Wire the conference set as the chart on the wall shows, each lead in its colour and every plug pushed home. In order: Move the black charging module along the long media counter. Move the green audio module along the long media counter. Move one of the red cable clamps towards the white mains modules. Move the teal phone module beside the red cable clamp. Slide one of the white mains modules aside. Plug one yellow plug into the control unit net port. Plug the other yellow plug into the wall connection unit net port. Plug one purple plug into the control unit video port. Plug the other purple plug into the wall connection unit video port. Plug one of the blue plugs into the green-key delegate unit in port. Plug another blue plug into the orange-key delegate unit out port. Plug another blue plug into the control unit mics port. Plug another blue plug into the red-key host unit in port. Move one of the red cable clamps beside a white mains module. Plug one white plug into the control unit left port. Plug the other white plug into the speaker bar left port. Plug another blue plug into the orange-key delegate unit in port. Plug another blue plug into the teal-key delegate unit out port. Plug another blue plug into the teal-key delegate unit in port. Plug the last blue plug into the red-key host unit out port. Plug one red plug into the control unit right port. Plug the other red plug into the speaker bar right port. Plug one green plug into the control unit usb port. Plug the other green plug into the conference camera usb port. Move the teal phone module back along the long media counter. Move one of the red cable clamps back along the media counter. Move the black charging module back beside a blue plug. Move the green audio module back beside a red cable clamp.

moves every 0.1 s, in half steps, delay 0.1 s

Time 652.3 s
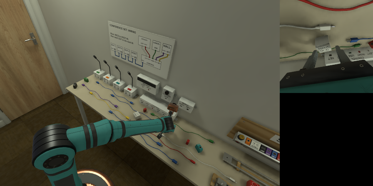C541 R564705402526581552411500545059

R426482528506550496500
R422494532506554496473
R425498530504552495500
R428496529504550495500
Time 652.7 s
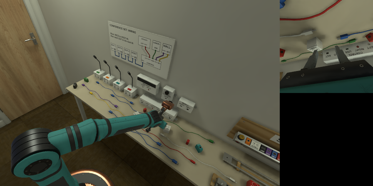C541 R553702406540580545425500567045

R430498528504548495500
R430496528504548495500
R430498528504548495500
R428498529504552493500
